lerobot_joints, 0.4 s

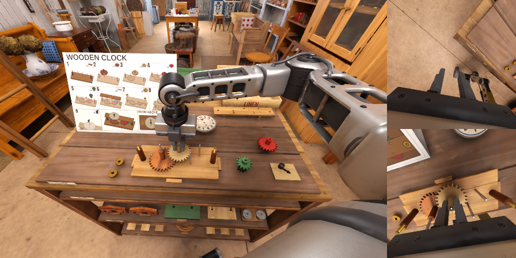R joints 83 34 -92 106 -97 86 -80, 411 -103 84, 0 0 -100, -46 -89 0, 15. L joints 92 74 -82 101 -88 99 -151, 413 391 188, 0 0 -100, 4 -100 0, 32. Torso joints 431. Base. Head -23 45. Camera 115 -31 466, 65 -27 -71, -39 -92 0
{"right_j1.pos": 83.5, "right_j2.pos": 34.0, "right_j3.pos": -92.0, "right_j4.pos": 106.2, "right_j5.pos": -96.6, "right_j6.pos": 85.9, "right_j7.pos": -80.1, "right_grip.pos": 13, "left_j1.pos": 91.6, "left_j2.pos": 73.9, "left_j3.pos": -82.1, "left_j4.pos": 100.7, "left_j5.pos": -87.6, "left_j6.pos": 99.1, "left_j7.pos": -150.7, "left_grip.pos": 29, "t1.pos": 430.7, "forward.pos": 0.0, "left.pos": 0.0, "turn_left.pos": 0.0, "pan.pos": -22.7, "tilt.pos": 45.0}

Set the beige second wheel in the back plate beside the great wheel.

{"right_j1.pos": 82.9, "right_j2.pos": 34.0, "right_j3.pos": -92.3, "right_j4.pos": 106.0, "right_j5.pos": -97.2, "right_j6.pos": 85.4, "right_j7.pos": -80.1, "right_grip.pos": 29, "left_j1.pos": 91.6, "left_j2.pos": 73.9, "left_j3.pos": -82.1, "left_j4.pos": 100.7, "left_j5.pos": -87.6, "left_j6.pos": 99.1, "left_j7.pos": -150.7, "left_grip.pos": 29, "t1.pos": 430.7, "forward.pos": 0.1, "left.pos": 0.1, "turn_left.pos": 0.0, "pan.pos": -22.6, "tilt.pos": 45.0}
